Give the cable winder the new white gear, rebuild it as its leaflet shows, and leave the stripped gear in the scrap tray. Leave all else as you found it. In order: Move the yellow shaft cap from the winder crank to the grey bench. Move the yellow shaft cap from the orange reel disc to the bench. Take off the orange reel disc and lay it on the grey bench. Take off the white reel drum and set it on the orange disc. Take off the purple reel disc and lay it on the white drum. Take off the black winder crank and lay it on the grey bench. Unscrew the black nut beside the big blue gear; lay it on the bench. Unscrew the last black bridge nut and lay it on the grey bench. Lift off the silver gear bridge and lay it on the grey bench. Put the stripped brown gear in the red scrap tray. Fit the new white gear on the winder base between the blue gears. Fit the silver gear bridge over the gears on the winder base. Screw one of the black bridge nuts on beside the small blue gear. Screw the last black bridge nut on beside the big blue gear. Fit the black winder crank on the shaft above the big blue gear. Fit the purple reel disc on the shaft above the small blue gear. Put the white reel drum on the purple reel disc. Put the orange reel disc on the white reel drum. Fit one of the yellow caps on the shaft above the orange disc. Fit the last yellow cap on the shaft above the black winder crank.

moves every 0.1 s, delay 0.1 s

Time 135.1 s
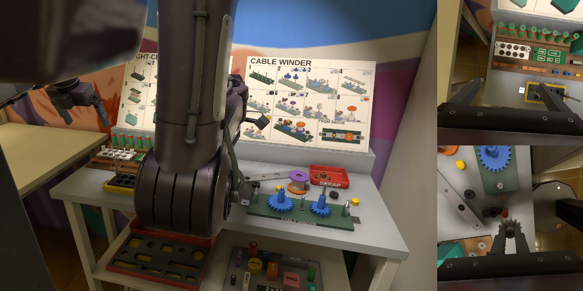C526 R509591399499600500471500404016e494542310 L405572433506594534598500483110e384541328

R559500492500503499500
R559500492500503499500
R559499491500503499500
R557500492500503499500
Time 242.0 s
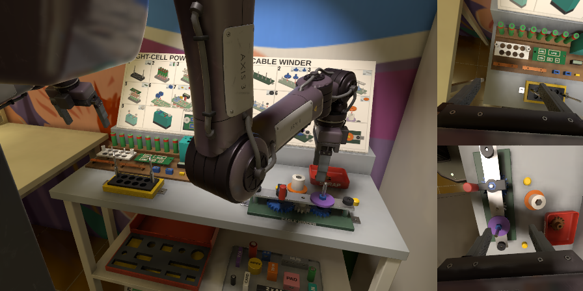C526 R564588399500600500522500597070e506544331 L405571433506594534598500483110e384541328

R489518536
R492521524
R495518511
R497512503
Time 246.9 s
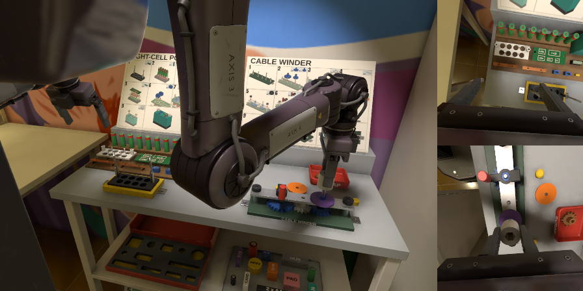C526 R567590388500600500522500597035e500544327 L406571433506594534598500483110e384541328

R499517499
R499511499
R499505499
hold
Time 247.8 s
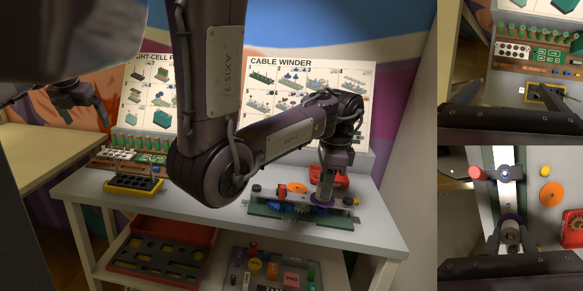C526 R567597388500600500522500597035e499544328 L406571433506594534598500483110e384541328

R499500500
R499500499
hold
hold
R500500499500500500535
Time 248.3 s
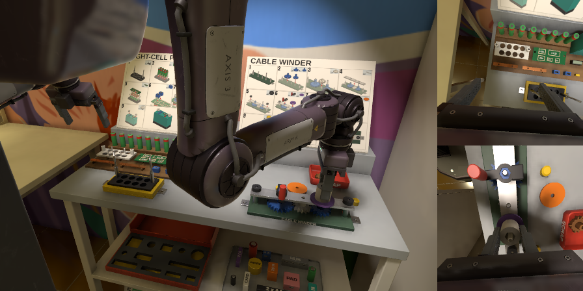C526 R567598388500600500522500598035e499544328 L405571433506594534598500483110e384541328

hold
hold
hold
hold
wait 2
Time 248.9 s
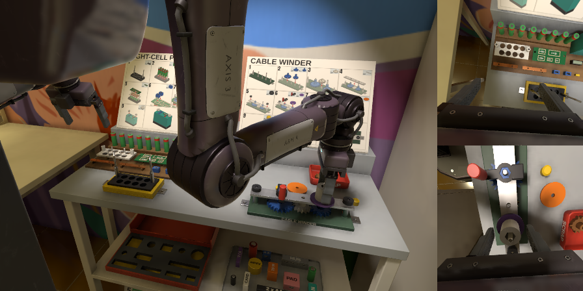C526 R567598388500600500522500598068e499544328 L406571433506594534598500483110e384541328

hold
R499497500
R499495500
R499488499
R499478500
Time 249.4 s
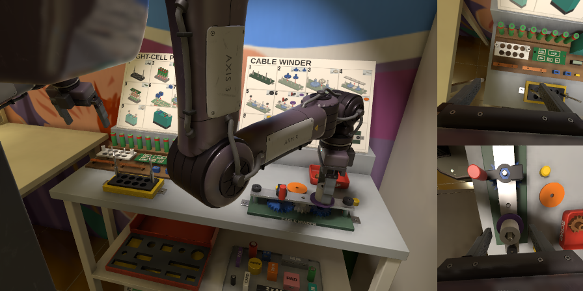C526 R567597388500600500522500598070e499544328 L406571433506594534598500483110e384541328

R497476508
R493481520
R489490534
R486500546
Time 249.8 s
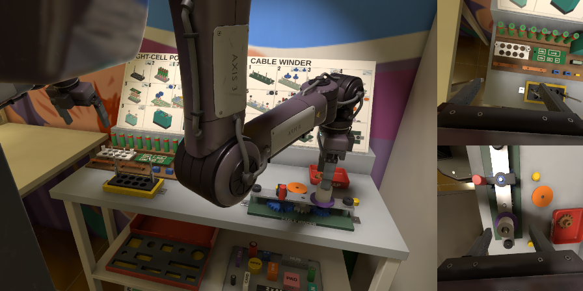C526 R566588392500600500522500598070e502544329 L405571433506594534598500483110e384541328

R486512547500501500500
R488525540
R491532527
R495531513
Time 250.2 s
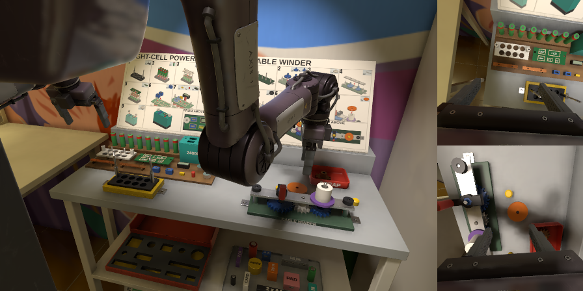C526 R561594412500600499523501597070e508543339 L406572433506594534598500483110e384541328

R497527504
R498520501
R499512499
R500506499
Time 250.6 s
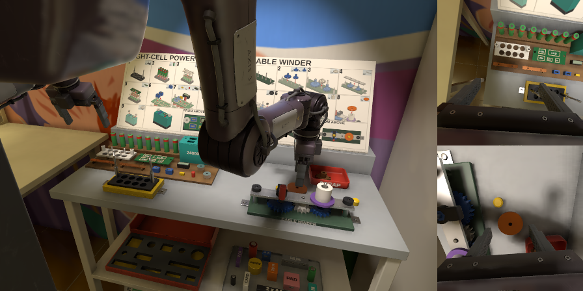C526 R560606416500600500523500597070e508543343 L405571433506594534598500483110e384541328

R500502499
hold
hold
R499504499
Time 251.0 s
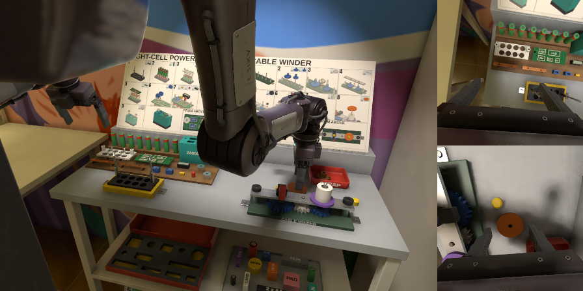C526 R560608416500600500523500597070e507543343 L405571433506594534598500483110e384541328

R499510499
R500513499
R500512500
R499508500
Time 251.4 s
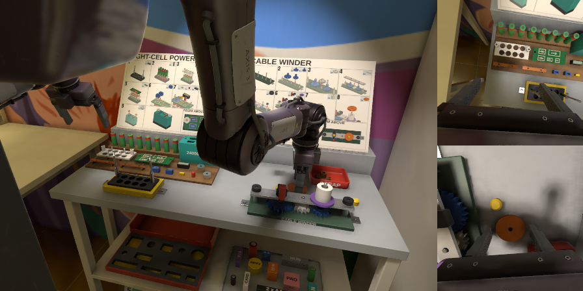C526 R560613416500600500523500597070e507542344 L405571433506594534598500483110e384541328

R499504499
hold
hold
hold
R500499499500500500460
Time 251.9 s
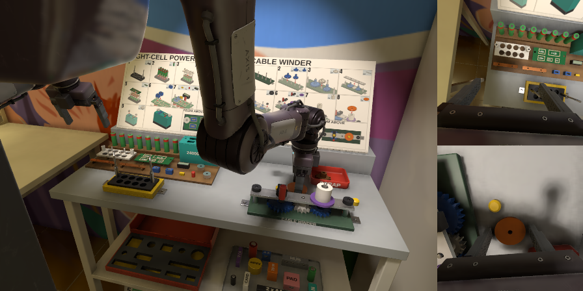C526 R560614416500600500522500597070e507542345 L405571433506594534598500483110e384541328

R500499499500500500460
R499499499500500500460
hold
R499499499500500500460
R500499499500500500490
R500499500500500500490
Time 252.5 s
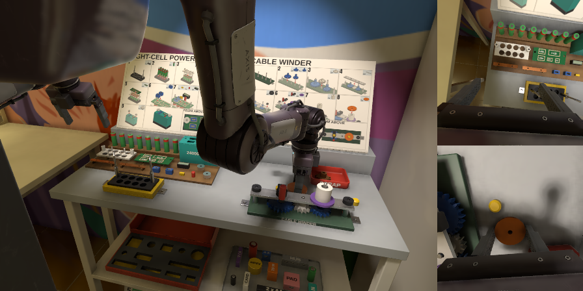C526 R560614416500600500522500597057e507542345 L405571433506594534598500483110e384541328

R500497500500500500490
R499494499
R499485498
R499475499
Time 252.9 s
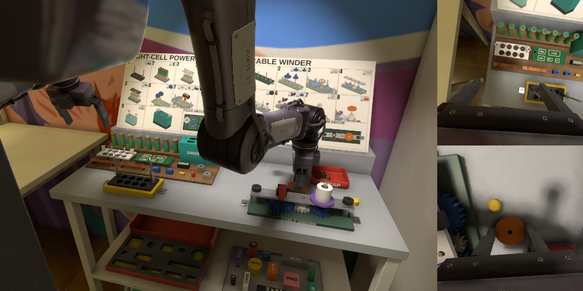C526 R560613416500600500522500597057e507542345 L406571433506594534598500483110e384541328

R500466499
R501460495
R504458484
R507461471
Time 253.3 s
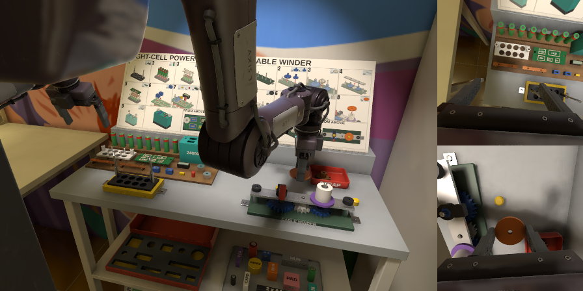C526 R560599415500600500522500597057e508543341 L405571433506594534598500483110e384541328

R511473458
R513486451
R512495454
R509499464
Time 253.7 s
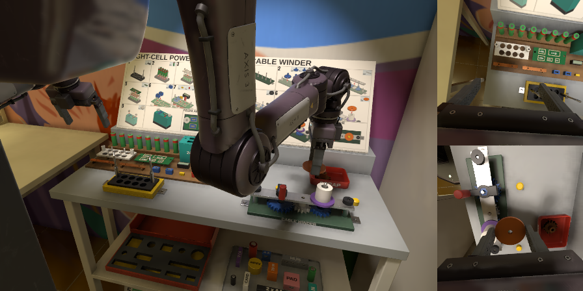C526 R564587399500600500522500597057e505544331 L406571433506594534598500483110e384541328

R506503478
R503504489
hold
R499500498
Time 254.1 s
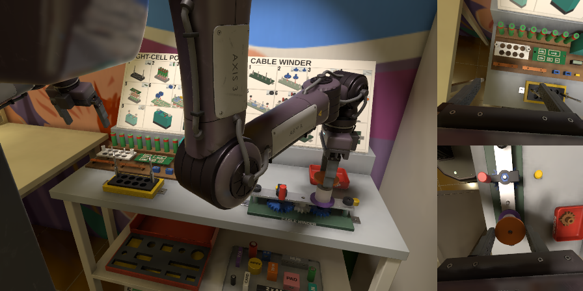C526 R567588388500600500522500597057e502544327 L405571433506594534598500483110e384541328

hold
hold
R500502499
R500506499
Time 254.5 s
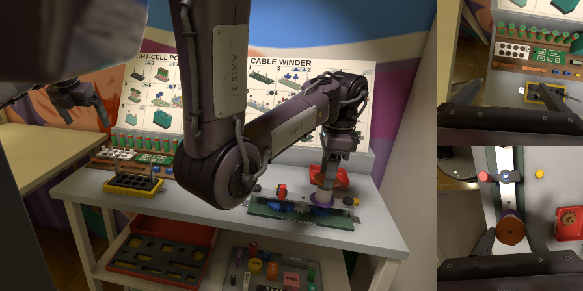C526 R566588388500600500522500597057e501544326 L406571433506594534598500483110e384541328

R499508500
R499509499
R500507499
R500503499
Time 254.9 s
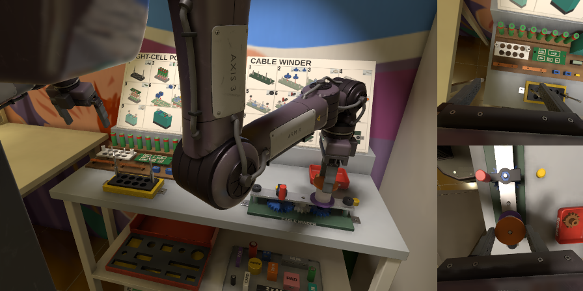C526 R567592388500600500522500597057e501544327 L406571433506594534598500483110e384541328

hold
R499500499
hold
hold
R499500499500500500513
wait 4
